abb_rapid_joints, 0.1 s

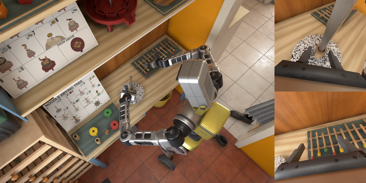R joints 63 52 -85 103 20 -61 -99, 573 -264 127, 75 -13 -64, -18 -98 0, 110. L joints 59 33 -82 80 -85 31 -38, 535 27 68, 30 -71 -64, -92 -39 0, 56. Torso joints 479. Base. Camera 41 527 1471, 29 -33 -90, -78 -62 -2
T_ROB_R: MoveAbsJ [63.3,52.3,-84.6,102.9,19.9,-61.1,-99.1], vmax, fine, tool0;
T_ROB_R: g_MoveTo 110.0;
T_ROB_L: MoveAbsJ [58.6,33.1,-82.5,79.9,-85.2,30.6,-38.1], vmax, fine, tool0;
T_ROB_L: g_MoveTo 55.6;
Set_torso [479.5];
Set_base [0.0,0.0,0.0];

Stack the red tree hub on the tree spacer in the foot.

T_ROB_R: MoveAbsJ [63.3,52.3,-84.6,103.0,19.9,-61.1,-99.0], vmax, fine, tool0;
T_ROB_L: MoveAbsJ [58.4,38.3,-81.5,84.7,-84.1,31.4,-38.9], vmax, fine, tool0;
